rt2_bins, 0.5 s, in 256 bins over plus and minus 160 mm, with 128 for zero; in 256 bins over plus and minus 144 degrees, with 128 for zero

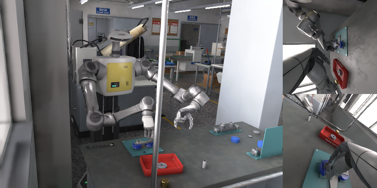R 570 -39 48, 0 0 -100, 87 -49 0, 0, tips 18 39 123, 19 62 124, 7 48 68, -11 46 61. L 698 104 153, 56 -53 -64, 66 75 -4, 43, tips 12 -10 134, 16 -91 135, 7 -47 80, -11 -43 71. Camera 1575 -855 678, -78 57 -25, 58 81 4

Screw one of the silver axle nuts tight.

0 128 127 128 128 128 128 247 126 112 134 127 143 135 128 128 128 128 128 128 128 128 128 128 128 128 148 128 128 128 128 128 128 128 128 128 128 128 128
